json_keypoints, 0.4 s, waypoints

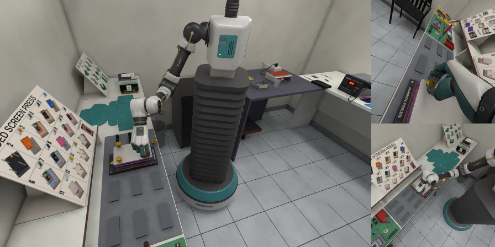R 486 -331 87, 0 0 -100, 96 29 0, 15, tips 15 32 124, 25 62 125, 4 62 124, -10 40 61, -21 40 56. Base. Camera 1037 -66 702, -79 -11 -60, -16 99 3
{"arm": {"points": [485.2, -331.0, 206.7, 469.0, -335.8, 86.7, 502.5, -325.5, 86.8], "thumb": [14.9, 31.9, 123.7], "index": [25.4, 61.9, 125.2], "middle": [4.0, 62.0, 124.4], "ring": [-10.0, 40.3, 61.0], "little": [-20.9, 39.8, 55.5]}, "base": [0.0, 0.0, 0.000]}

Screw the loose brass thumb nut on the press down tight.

{"arm": {"points": [486.0, -330.4, 207.2, 476.1, -330.6, 87.2, 496.2, -330.8, 87.3], "thumb": [19.1, 62.8, 109.7], "index": [20.6, 43.7, 118.2], "middle": [5.7, 47.9, 117.5], "ring": [-9.9, 41.3, 56.4], "little": [-21.3, 40.6, 52.3]}}
